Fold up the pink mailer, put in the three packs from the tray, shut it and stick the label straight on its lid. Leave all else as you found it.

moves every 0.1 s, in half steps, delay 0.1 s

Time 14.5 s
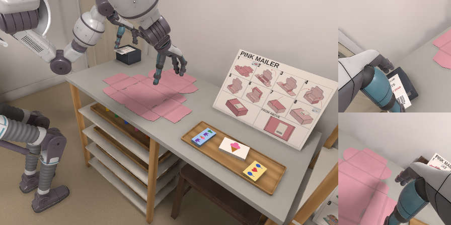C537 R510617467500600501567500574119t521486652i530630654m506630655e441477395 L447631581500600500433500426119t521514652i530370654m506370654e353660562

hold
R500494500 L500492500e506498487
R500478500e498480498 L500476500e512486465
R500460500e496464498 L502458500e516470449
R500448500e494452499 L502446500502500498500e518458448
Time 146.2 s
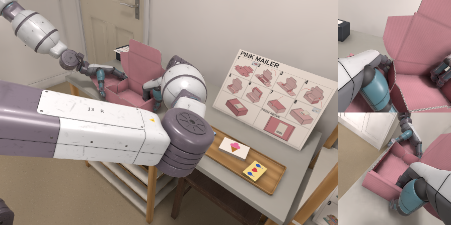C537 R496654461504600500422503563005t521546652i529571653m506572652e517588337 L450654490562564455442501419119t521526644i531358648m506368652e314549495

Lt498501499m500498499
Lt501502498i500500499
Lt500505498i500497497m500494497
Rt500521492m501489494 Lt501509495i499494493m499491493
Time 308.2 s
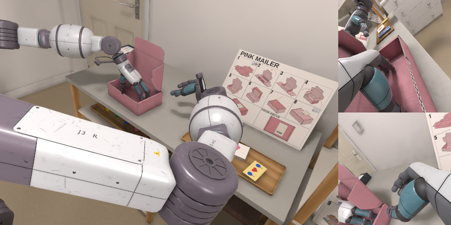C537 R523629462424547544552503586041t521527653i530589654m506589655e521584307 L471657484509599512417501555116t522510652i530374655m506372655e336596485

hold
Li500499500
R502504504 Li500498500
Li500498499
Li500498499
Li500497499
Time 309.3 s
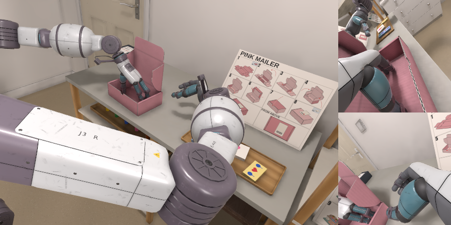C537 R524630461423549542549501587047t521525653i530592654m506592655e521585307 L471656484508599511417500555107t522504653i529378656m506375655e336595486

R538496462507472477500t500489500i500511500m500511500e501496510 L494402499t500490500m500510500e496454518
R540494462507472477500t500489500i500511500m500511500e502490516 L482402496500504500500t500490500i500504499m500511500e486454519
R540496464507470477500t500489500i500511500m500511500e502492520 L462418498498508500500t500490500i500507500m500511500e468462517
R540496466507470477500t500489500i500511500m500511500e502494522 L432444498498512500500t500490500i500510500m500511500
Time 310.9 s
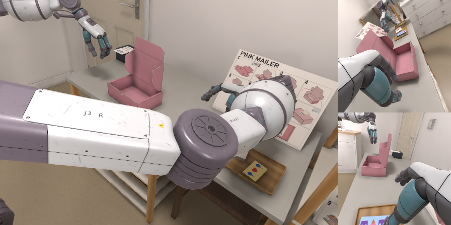C537 R558629428458591503457478588119t522486652i530629654m506630655e523577322 L425617510507600503406505533024t522463652i530419654m506419654e292575488

R536498462505470474500 L473454529494464499500t500495499i500504499m500502500
R536496462505470474500 L475458525494470499500t500501500i500499500m499500500
R536496462507472477500 L482468520496476500500i500498500m500499500
R539498460507472477500 L491484511m500499500
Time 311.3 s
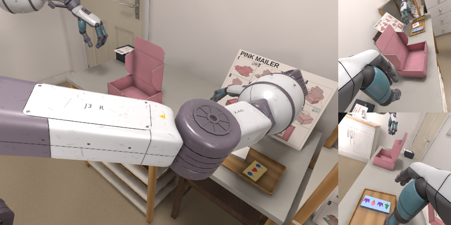C537 R566628420474597501437483576119t522486652i530629654m506630655e523573324 L419608515507600500401507509021t522462652i530421654m505420654e285570487

R539500460505470474500 L498494504500496500500
R537500460505470474500
R534504462507472477500e506480487
R534520464507472477500
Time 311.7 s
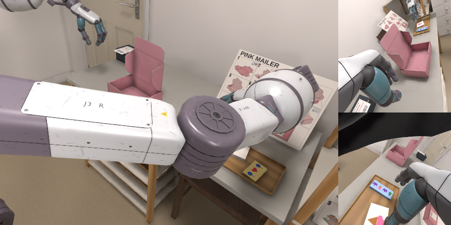C537 R575628412491600502420492560119t522486652i530629654m506630655e524570322 L419606516507600500400507506024t521464653i530419654m506419654e283569486

R530540469504478480500
R516562482501488488500
R505562492 L502502500
R500538500
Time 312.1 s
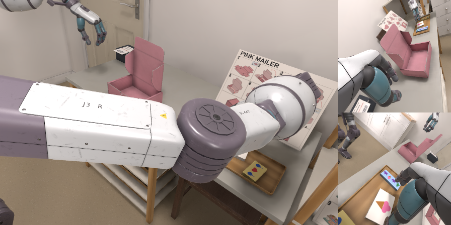C537 R580638407502600505413500549119t522486652i530629654m506630655e524571321 L419606516507600500400507506024t521464653i530419654m506419654e283569486

R500512500500500500500
hold
hold
hold
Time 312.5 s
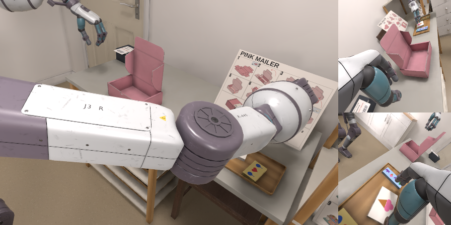C537 R580640406502600505413500549119t522486652i530629654m506630655e524573321 L419606516507600500400507506024t521464653i530419654m506419654e284569486

hold
R500498498 L500500498
L498498498
hold
hold
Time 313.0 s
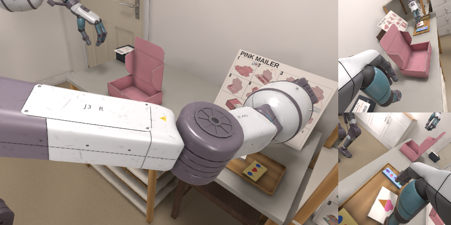C537 R580640406502600505413500549119t522486652i530629654m506630655e524573321 L419606516507600500400507506024t521464653i530419654m506419654e283569486

hold
hold
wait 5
R500526502
R498550502
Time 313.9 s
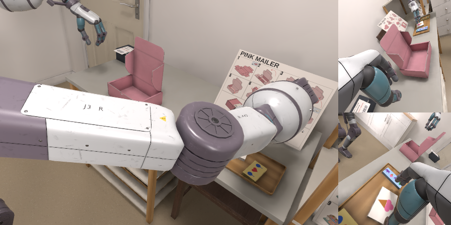C537 R580640406502600505413500549119t522486652i530629654m506630655e524573321 L419606516507600500400507506024t521464653i530419654m506419654e283569486

R498560502
R500552500
R500542500
R500532500e497506512
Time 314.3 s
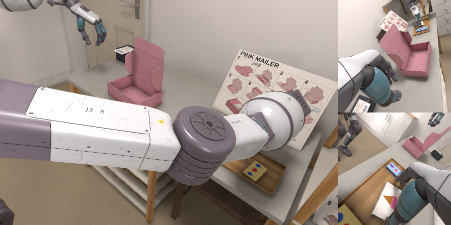C537 R580652407502600505413500549119t522486652i530629654m506630655e522577324 L419606516507600500400507506024t521464653i530419654m506419654e283569486

R500516500
hold
hold
hold
hold
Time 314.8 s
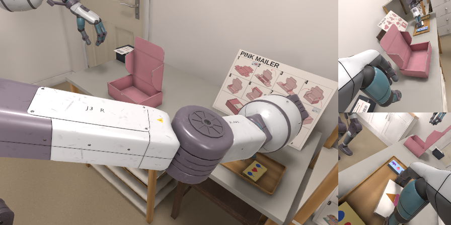C537 R580655406502600505413500549119t522486652i530629654m506630655e522578326 L419606516507600500400507506024t521464653i530419654m506419654e283569486

Rt499507502i500495501m500498500
Rt499509502i500493501m500495500
Ri500493501
Rt500504500i500495500m500496500
Rt500502500i500496500m500496500
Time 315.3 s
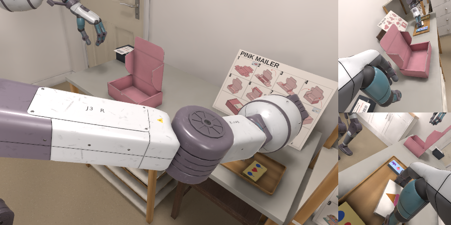C537 R580655407502600505413500549110t521494654i530622655m506626655e522578326 L419606516507600500400507506024t521464653i530419654m506419654e283569486

Rt500503500i500496500m500496500
Rt500501500i500501500m500496500
Rt500498500m500496500
Rm500496500
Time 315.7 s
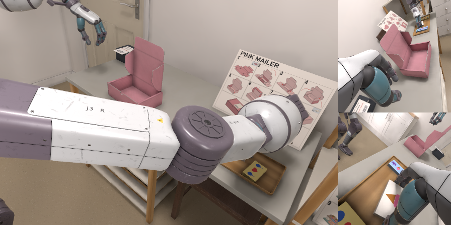C537 R580655407502600505413500549104t521496654i530619655m506622655e522578326 L419606516507600500400507506024t521464653i530419654m506419654e283569486

Rm500496500
Rt500499500m500495500
R500502500m500501500
Rt500507501i500496501m500499500
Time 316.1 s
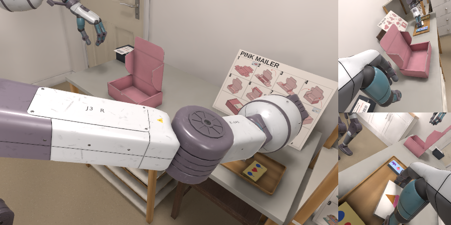C537 R580655407502600505413500549106t521493653i530621655m506617655e522578326 L419606516507600500400507506024t521464653i530419654m506419654e283569486

Rt501514502i500492501m500498500
Rt500516502i500490501m500495500
Rt500513502m500494500
Rt500513502i500491501m500493500
R500500500
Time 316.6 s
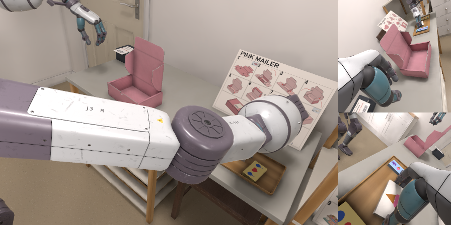C537 R580655407502600505413500549101t521497654i530617655m506618655e522578326 L419606516507600500400507506024t521464653i530419654m506419654e283569486

hold
R500492500
R496464500
R492434499500502500500
R483412504
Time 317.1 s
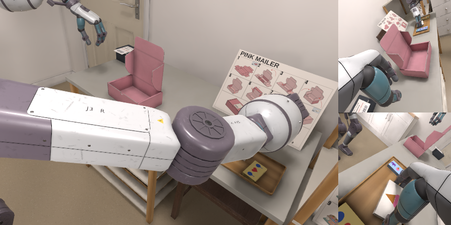C537 R580652407502600505413500549100t522496654i530617655m506617655e522577324 L419606516507600500400507506024t521464653i530419654m506419654e283569486

R469414511500504500500
R439438525502508500500e509478439
R413464537502512500500e505488434
R399476541502514500500e503494440
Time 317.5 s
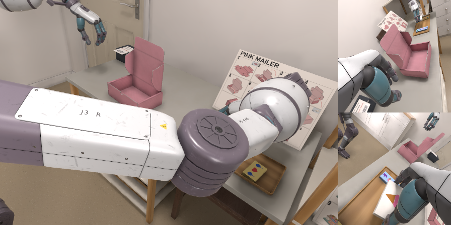C537 R573636409504600505415501552100t522496654i530617655m506617655e525572313 L419606516507600500400507506024t521464653i530419654m506419654e283569486

R397478543504514498500e500498448
R397480543504514498500e499498458
R397484543506514501500e500498468
R395490543506512501500e499500476
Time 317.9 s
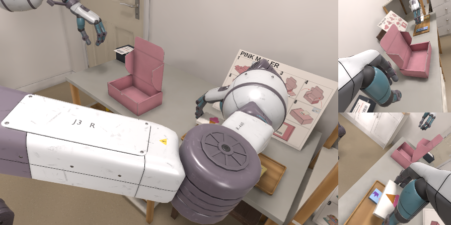C537 R552631417506600505420502560100t522496654i530617655m506617655e525570302 L419606516507600500400507506024t521464653i530419654m506419654e283569486

R395494543506512499500t499514501e498502482
R394496545506514497500e499502490
R395500543506514497500e500502498
R395502543504514496500e500504504
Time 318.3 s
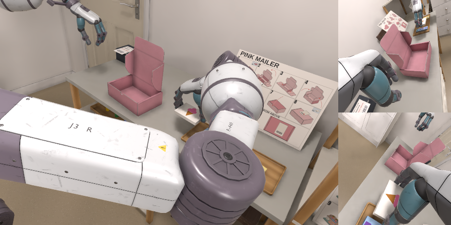C537 R531630426509599508426501568100t521496654i530617655m506617655e525570298 L419606516507600500400507506024t521464653i530419654m506419654e283569486

R396500545506514497500e500502514
R394500545506512497500
R395500543506512497500
R398500547504512498500
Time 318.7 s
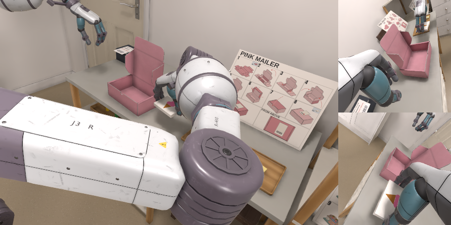C537 R509630435513599510434501575100t521496654i530617655m506617655e525571301 L419606516507600500400507506024t521464653i530419654m506419654e283569486

R406500552504510498500e500506552
R411502561e499508566
R418502567502502498500e496510574
R424502572e491514583
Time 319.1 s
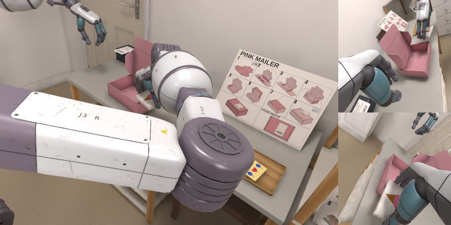C537 R490630446515598511439501579100t521496654i530617655m506617655e525572311 L419606516507600500400507506024t521464653i530419654m506419654e283569486

R426500572502500500500e487514585
R428500572e485512585
R437504574
R461510578
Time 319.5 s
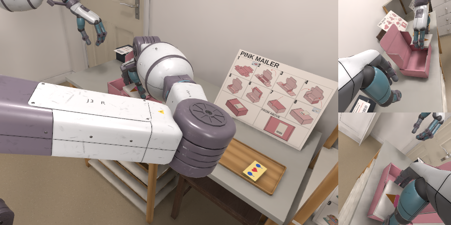C537 R474630461515598511439500579100t521496654i530617655m506617655e522575329 L419606516507600500400507506024t521464653i530419654m506419654e283569486

R489518579
R510528576
R517542560
R514560536e483524528
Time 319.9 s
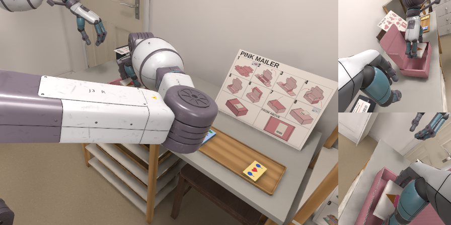C537 R470634477515598511439500579100t521496654i530617655m506617655e517578345 L419606516507600500400507506024t521464653i530419654m506419654e283569486

R508574515e487528511
R506576503
R504568500
R502550500
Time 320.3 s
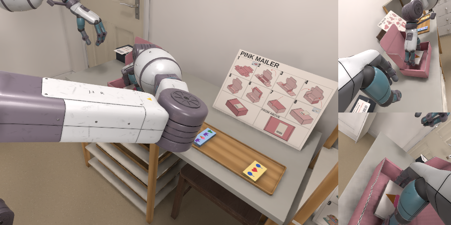C537 R472645482515598511439500579100t521496654i530617655m506617655e514584349 L419606516507600500400507506024t521464653i530419654m506419654e283568486

R500534500
R500514500
hold
hold
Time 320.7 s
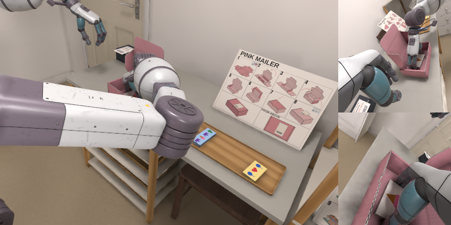C537 R472655482515598512439499579100t521496654i530617655m506617655e513588349 L419606516507600500400507506024t521464653i530419654m506419654e283568486

hold
Rt501509502i500495501m500496500
Rt500502500i500499500m500499500
Rt500499500i500501500m500501500
hold
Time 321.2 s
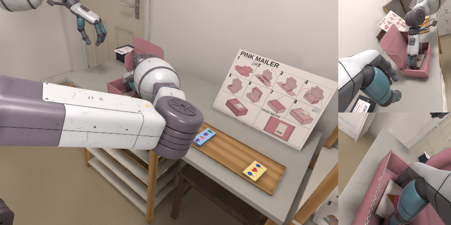C537 R472655482515598512439499579102t521495653i530617655m506618655e513588349 L419606516507600500400507506024t521464653i530419654m506419654e283569486

Ri500501500m500501500
R500504500t500499500i500501500m500501500
Rt500497500i500504500m500504500
Rt500494499i500505501m500508500
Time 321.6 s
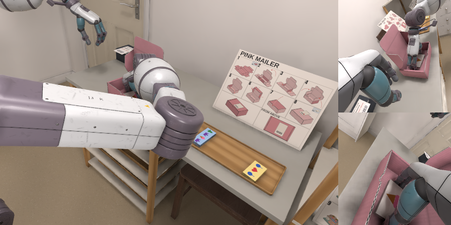C537 R472655482515598512439499579105t521493653i530619655m506619655e513588349 L419606516507600500400507506024t521464653i530419654m506419654e283569486

Ri500505500
Rt501498500i500506499
Ri501506498
Ri501505498m500501500
